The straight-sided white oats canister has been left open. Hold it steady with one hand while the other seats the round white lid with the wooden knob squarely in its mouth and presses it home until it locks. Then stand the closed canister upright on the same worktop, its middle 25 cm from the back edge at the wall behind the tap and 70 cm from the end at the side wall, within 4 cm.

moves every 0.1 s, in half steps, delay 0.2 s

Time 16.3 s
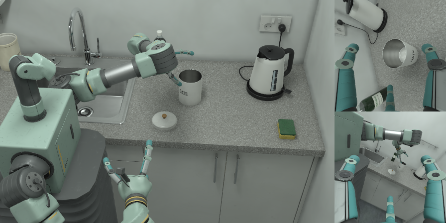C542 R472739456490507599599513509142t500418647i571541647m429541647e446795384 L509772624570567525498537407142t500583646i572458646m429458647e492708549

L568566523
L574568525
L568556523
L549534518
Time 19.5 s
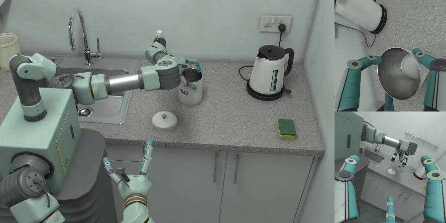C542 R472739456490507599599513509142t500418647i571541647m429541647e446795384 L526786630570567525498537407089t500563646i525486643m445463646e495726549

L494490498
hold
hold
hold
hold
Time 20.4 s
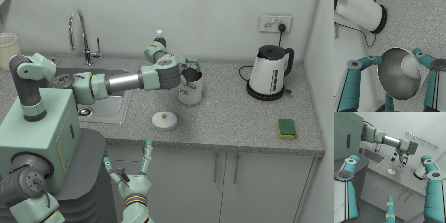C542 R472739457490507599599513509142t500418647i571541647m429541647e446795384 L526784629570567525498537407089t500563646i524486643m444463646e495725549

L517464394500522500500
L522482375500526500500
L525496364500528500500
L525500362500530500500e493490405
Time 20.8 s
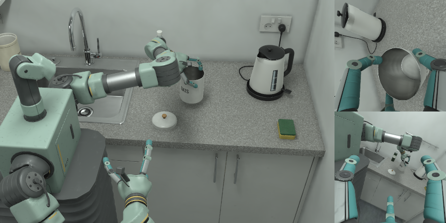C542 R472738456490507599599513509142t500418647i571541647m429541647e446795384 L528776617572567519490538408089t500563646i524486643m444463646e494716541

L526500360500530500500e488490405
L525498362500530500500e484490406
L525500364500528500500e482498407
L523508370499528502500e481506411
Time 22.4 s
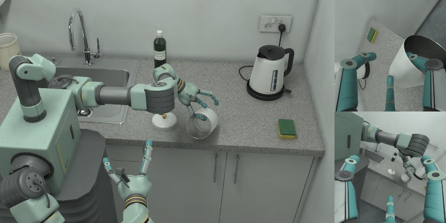C542 R472738456490507599599513509142t500418647i571541647m429541647e446795384 L537784568574567493459537417072t500545647i538478646m462478647e490718507

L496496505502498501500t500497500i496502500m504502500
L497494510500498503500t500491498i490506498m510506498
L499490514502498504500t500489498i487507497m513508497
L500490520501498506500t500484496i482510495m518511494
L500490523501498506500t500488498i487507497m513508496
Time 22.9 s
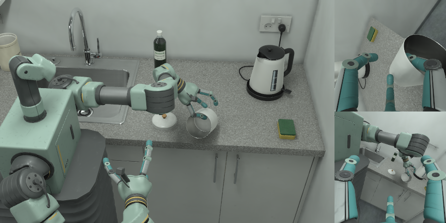C542 R472738456490507599599513509142t500418647i571541647m429541647e446795384 L537783569574567494459537417059t500539646i532482645m468481646e490718507

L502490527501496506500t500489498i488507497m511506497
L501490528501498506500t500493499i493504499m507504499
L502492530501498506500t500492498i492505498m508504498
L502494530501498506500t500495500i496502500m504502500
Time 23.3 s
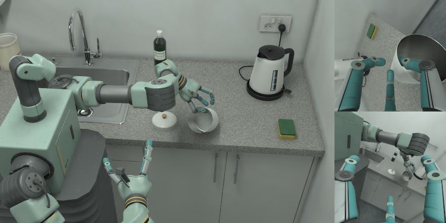C542 R472738456490507599599513509142t500418647i571541647m429541647e446795384 L538782573571570495459536416025t500524643i516491641m484491641e490717509

L502496530502498507500t500493499i494504498m506504498
L502498530502498507500t500497501i498501501m502501501
L502500530502498507500t500494498i494503498m506504498
L502502530501498506500t500497500i497501500m503502500
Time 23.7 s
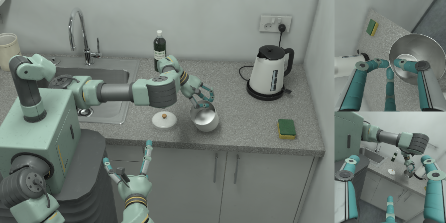C542 R472738456490507599599513509142t500418647i571541647m429541647e446795384 L539781577569572497459536416010t500516642i510494640m490494640e491716513

L502502530501498506500t500494499i494503498m506504498
L503504528501500506500t500494498i494504497m506504497
L501504524502500507500t500493498i493504497m508504497
L501506521t500493497i493504496m508505496
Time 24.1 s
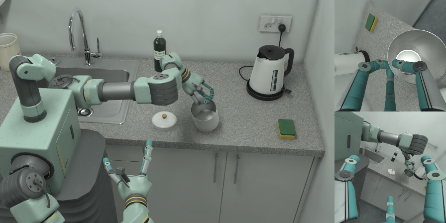C542 R472738456490507599599513509142t500418647i571541647m429541647e446795384 L539782582566575498458535416003t500512642i507496640m493496641e492717517

L499506517502500504500
L499506514502500504500t500493497i492505496m508505495
L500502510500500503500
L498500506m509505495
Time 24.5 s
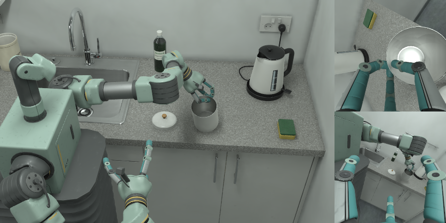C542 R472738456490507599599513509142t500418647i571541647m429541647e446795384 L540784586564577499457534416001t500511642i506496641m494496641e493718520

Lt500492497i491506495
hold
Lm510506494
Lt500491496i490507494
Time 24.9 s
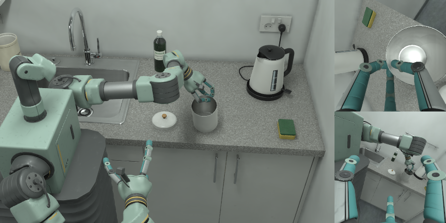C542 R472738456490507599599513509142t500418647i571541647m429541647e446795384 L540784587563578499457534416001t500511643i506496642m494496642e493719521

hold
Lt500490495m511507493
hold
hold
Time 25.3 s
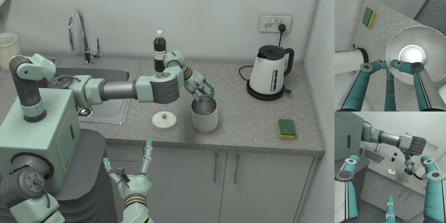C542 R472738456490507599599513509142t500418647i571541647m429541647e446795384 L540784587563578499457534416000t500510644i505496642m494496642e493719521

L499500502
hold
hold
hold
hold
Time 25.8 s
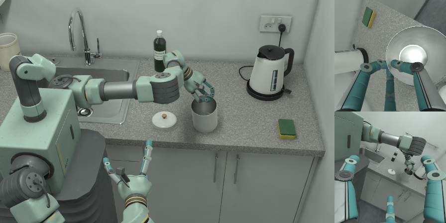C542 R472738456490507599599513509142t500418647i571541647m429541647e446795384 L540784587563578499457534416000t500510644i505495642m494496643e493719521

L500502510493500502500
L502508520483500505500e506496548
L508516532477500507500e508496577
L509520537471500508500
L509522537471500508500
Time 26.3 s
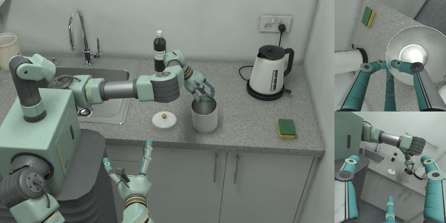C542 R472738456490507599599513509142t500418647i571541647m429541647e446795384 L540785588562578496456531415000t500510644i505495643m494496643e494719524

L505518532474500507500
L502512517479500507500
L498504503483500505500
L492500484
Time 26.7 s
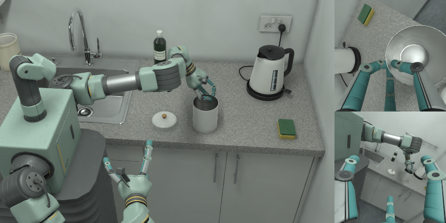C542 R472738456490507599599513509142t500418647i571541647m429541647e446795384 L542789593558580483455514412000t500510644i505495643m494496643e495718538

L488498470
L485498458t500489494i489508493
L484498452
L483498454
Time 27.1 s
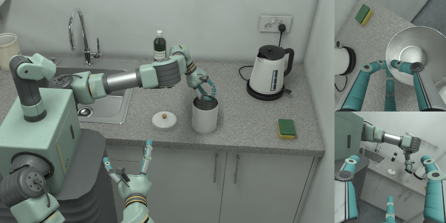C542 R472738456490507599599513509142t500418647i571541647m429541647e446795384 L542790593556579477455507411000t500510644i505495643m494496643e495718542

L485498458m512507493
L487498467503500500500
L490498477506500499500
L493498487m512508492
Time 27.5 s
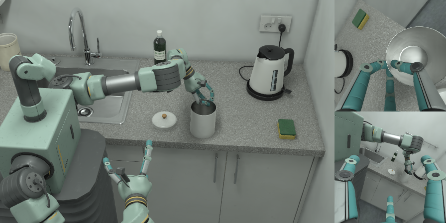C542 R472738456490507599599513509142t500418647i571541647m429541647e446795384 L539790585556579478455507411000t500510644i505495643m494496643e495717534

hold
hold
hold
hold
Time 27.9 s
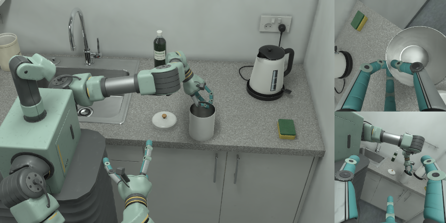C542 R472738456490507599599513509142t500418647i571541647m429541647e446795384 L538790582557580480455509411000t500510644i506495643m494496643e494717530

Rt500495498i504503498m496503498
Rt500486492i513507493m487507493
Rt500478485i520511486m480511486
Rt500477483i520512484m480512484
Rt500485487i514508487m486508487
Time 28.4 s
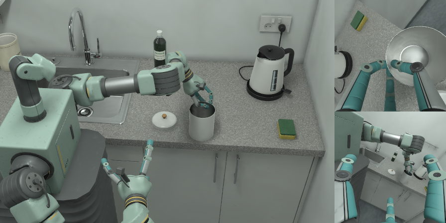C542 R472738456490507599599513509142t500409642i578545643m422545643e446795384 L538790582557580479455509411000t500510644i506495643m494496643e494717530

hold
Rt500499498 Lm511507492
Li490508492
R499500504498500499500t500504504i496498503m504498503 Lt500491495i493506494m508506494
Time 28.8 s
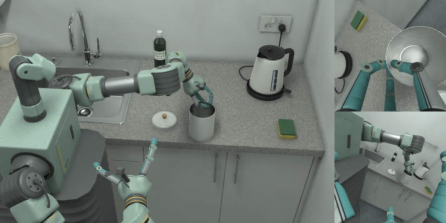C542 R472738456490507599599513509142t500391627i593553631m407553631e446795384 L538790582557580479455509411000t500510644i506495643m494496643e494717530

R505508519495500491500t500512510i489494508m511494508 Lt500497498i499502498m501502498
R516518538491500483500i489494508m511494508 Lt500501500i502500500m497500500
R526528561485498470500t500513509i490494507m510494507 Lt500502500i504499500m496499500
R535536576483498464500t500512508i491495507m509495507 Lt500503500i505499501m496499501
R536540584479498458500t500511507i490494507m510494507 Lt500504500i505498501m496498501
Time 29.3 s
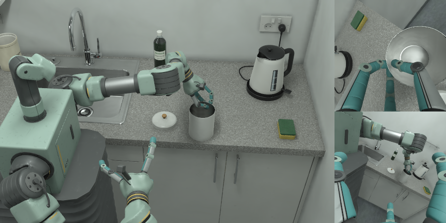C542 R474740460490511599599507509142t500402636i584548638m416548638e447795384 L538790582557580480455509411003t500511644i507495643m492495643e494717530

R537542585479498458500t500509506i490494507m510494507e544478532 L497494500t500515501i514493502m487493502
R537542585478498457500t500508504i496497503m504497503e546476536 L497472500t500514502i513493503m487492503e496480499
R537542585478498457500t500506503i497498502m504498502 L496444499t500510502i511494502m489493502
R537542585478498457500t500500501i497499501 L484424500503502502500m494496501
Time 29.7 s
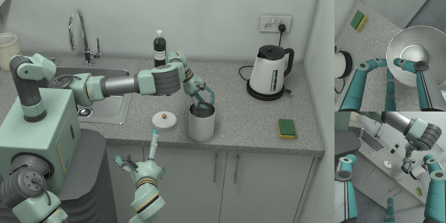C542 R480748473492524597598486511142t500415645i573542645m427542645e454791388 L538790582557580480455509411022t500521645i516491644m484492645e494717530

R537542585479498458500t500499500 L465424503505506509500i503498501
R537542585479500458500i498499501m503498501 L439442506511512519500
R537544585479500458500t500505502i493496503m508495503 L418466507515516527500
R536542587479500458500t500502500i500499500m501500500e536478551 L401486509517518531500e487468490
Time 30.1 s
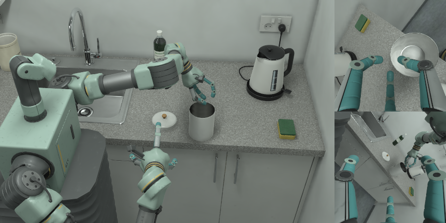C542 R488756488498537593592464516142t500417646i570541646m429541646e461787394 L535779582554582480453510412039t500528647i524486646m476486646e492709529

R537544585479498458500i501500499m498501499e537470547 L394498509518518535500e490476487
R536542587479498458500m496502499e540458539 L394504509518518535500
R536542584478498457500e543442529 L394512509520518536500
R536542584478500457500i501501500e545434530 L400526508520520536500
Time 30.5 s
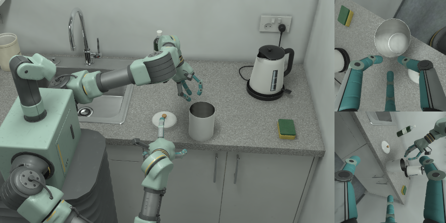C542 R495764502508548588581446522142t500420647i569539647m431540647e468783402 L519777584537591484443509418040t500528647i524486647m476486646e490702528

R537544582479500458500e544432537 L407540506518520535500
R536544584479498458500e543432546 L417552506518518535500
R536544584479498458500e539432554 L425556505515516532500
R535542586479498458500e536432564 L436548503515514527500
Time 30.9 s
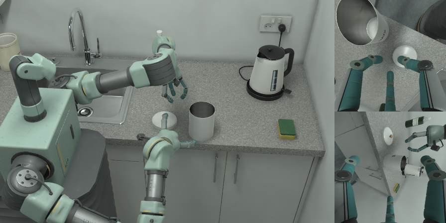C542 R502772516520555581566431531142t500419646i570541646m430540647e475773407 L503782586517598492433505426040t500528647i524486647m476486646e489702524

R536542584479498458500e533430572 L450538502511512521500
R536542581479498458500e528432578 L469522501
R532540576480498461500e523434581
R526532564485500468500e516442571
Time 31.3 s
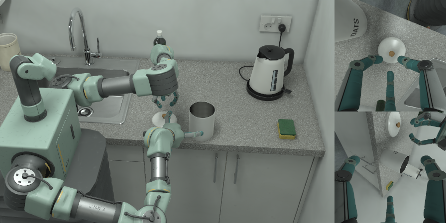C542 R509780531532559574548422541142t500419646i570541647m430540647e482761417 L492791587502600499427501432040t500528647i524486647m476486646e491710521

R519524548489500476500e510454559
R510514526494500485500
L498496496
R500498500
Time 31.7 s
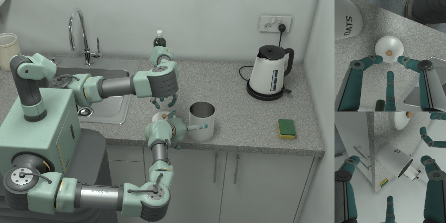C542 R514786541542559569533419549142t500419646i570541647m430540647e485751429 L491792587500600500426500432040t500528647i524486647m476486646e492712520

hold
hold
hold
hold
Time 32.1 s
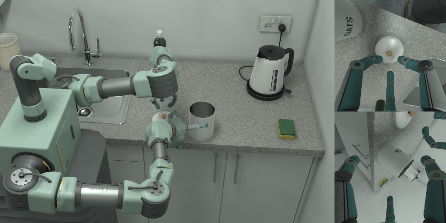C542 R515786542544558569531419549142t500419646i570541647m430540647e485750431 L491792587500600500426500432040t500528647i524486647m476486646e492712520

hold
R495496496
R494496495
hold
hold
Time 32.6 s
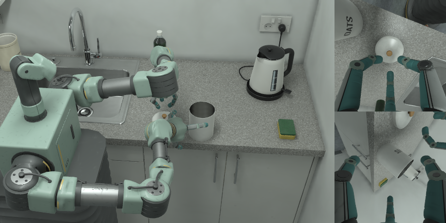C542 R515786542543559568531419549142t500419646i570541647m430540647e485750431 L491792587500600500426500432040t500528647i524486647m476486646e492712520

hold
R509510517 L498522499
R522526537 L498546499
R537544562e491516569 L498572499
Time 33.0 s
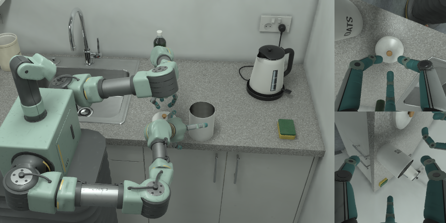C542 R514786542543558568531419549142t500419646i570541647m430540647e485750431 L491792587500600500426500432040t500528647i524486647m476486646e492712520

R549554577e487514589 L500580500
R551552583 L498570499
R548546581 L497554498
R541532568e476504593 L495528496
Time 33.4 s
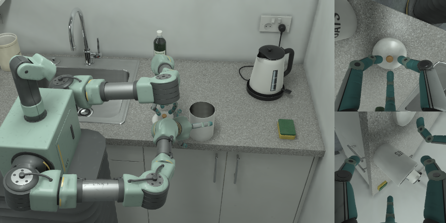C542 R521793552543559568531419550142t500419646i570541647m430540647e484752440 L492803587500600500426500432040t500528647i524486647m476486646e494720521

R532518553t500505500i496498500m503498500e479492582 L495512496
R519508530t500513500i490494500m510494500
R507502513i490494500
R499504502t500509500i491494499m509495499
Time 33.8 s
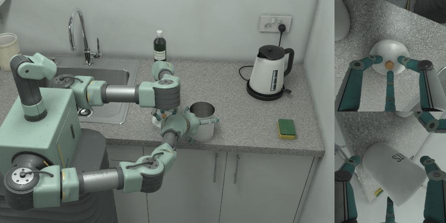C542 R528799564543559568531419550141t500422646i568539647m432539647e481753456 L492809587500600500426500432040t500528647i524486647m476486646e494726521

R497504498t500506500i491495499m509495499
R495504496t500497501i499500500m505497500
R495502496t500498502i493497502m505497502 L498496499
R495502496t500504502i485492503m512494502
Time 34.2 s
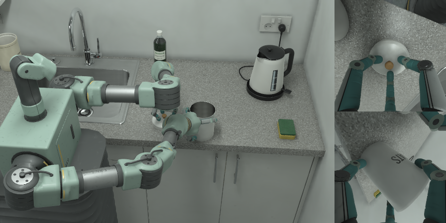C542 R529800565543558569531419549118t500434646i559534646m442533646e480752459 L492809587500600500426500432040t500528647i524486647m476486646e494726521

Rt500511502i480488502m518490502
hold
Ri481490501
Rm518492501
hold
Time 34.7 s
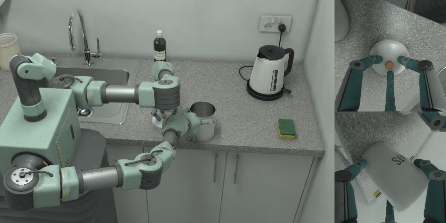C542 R529801565543558569531419549115t500434649i558533647m443531647e480753459 L492809587500600500426500432040t500528647i524486647m476486646e494726521

Rm518493501
hold
R497500498500500500500
Ri480491501
Rm519494501 L498496496
Rt500506501
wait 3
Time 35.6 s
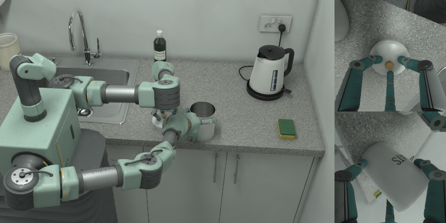C542 R529801565543559568531419550115t500435649i558533647m443531647e480752459 L492809587500600500426500432040t500528647i524486647m476486646e494726521

Lt500495500i496502500m503502500
Rm519494501
Ri479492501 Lt500495500i496502500m503502500
Lt500495500i496503500m503502500
Rm520495501 Lt500495500i496503500m503502500
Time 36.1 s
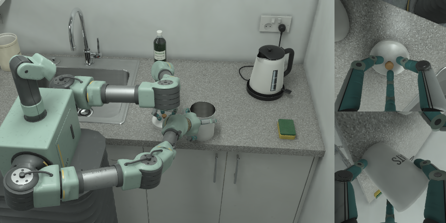C542 R529801565543559568532419550115t500435649i558533647m443531647e480752459 L492809587500600500426500432033t500523647i522487647m478487646e494726521

Lt500495500i496503500m503502500
Lt500495500i495502500m504502500
Lt500495500i495502500
Lt500495500i495502500m504502500
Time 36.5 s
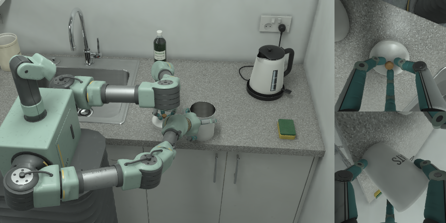C542 R529801565543559568532419550115t500435649i558533647m443532647e480752459 L492809587500600500426500432023t500518647i517490647m481489646e494726521

Lt500495500i499500500m500499500
Ri479492501m520495501 Lt500497498i494503497m504502498
Lt500489494i484509491m515508492
Lt500483489i476515483m524514485
Lt500481488i474515481m526515482
Rm521495501 L498482499t500484491i478512485m523512486
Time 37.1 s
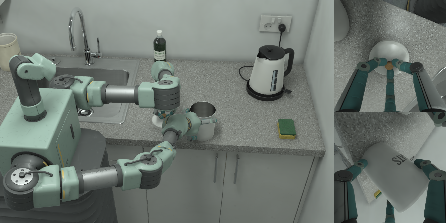C542 R529801565543559568532419550115t500435649i558533647m443532647e480752459 L492809587500600500426500432015t500512646i514492647m483490646e494726521

Rt500505500 L500456497t500488494i482509490m518510490
Ri479493501 L505420497i482509489e491438493
L512392491e484420488
L520372490t500487493i481510488m519510489e477406484
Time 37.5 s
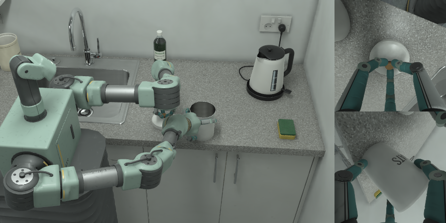C542 R529801565543559568532419550115t500435649i558533647m443532647e480752459 L492807587500600500426500432013t500511645i513493646m484491646e494725521

L523366487t500485491i478511486m522512487e472408483
Rt500504501 L525364487t500483490i476512484m524513485e470414484
L527366488t500482489i475513482m525514483e468420485
L538380484e471436485
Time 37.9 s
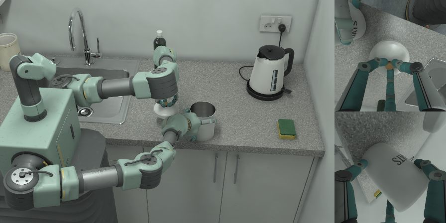C542 R529801565543559568531419550115t500436648i557534647m443532647e480752459 L495788586500600500426500432013t500512646i513493646m484491646e491710518

L554402476e478458486
L577434466e491488485
Rm522495500 L599466458e504516488
L614488452e513534493
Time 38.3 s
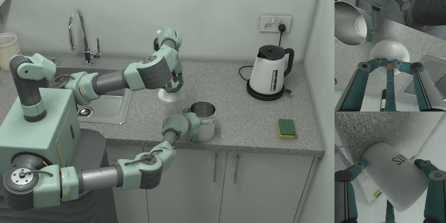C542 R529801565543559568532419550115t500436649i557534647m443532647e480752459 L501768583500600500426500432013t500511645i512493646m484491646e485698515

L620500447e518542499
Ri479493501 L612508451e521546506
Rt500503500m521496500 L593522459e520548510
L565538472e520550510
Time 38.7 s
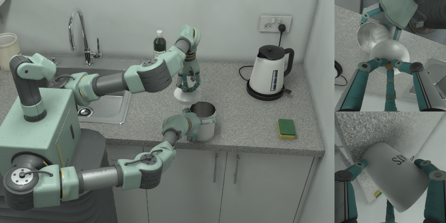C542 R529801565543559568532419550115t500436649i558534647m444532647e479752459 L519764576499600500427500432013t500511645i512493646m484491646e486701513

L535548484t500483490i475512483m526514483e517546508
Rm522496501 L512542491
hold
Rm521496501
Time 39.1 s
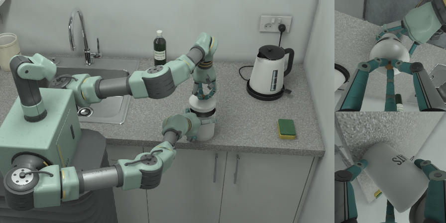C542 R529801565543559568532419550115t500436648i558534647m444532647e480752459 L532770571499600500427500432013t500511645i512493646m484491646e489708514

Rm522495501
Ri478494501
hold
L498498499
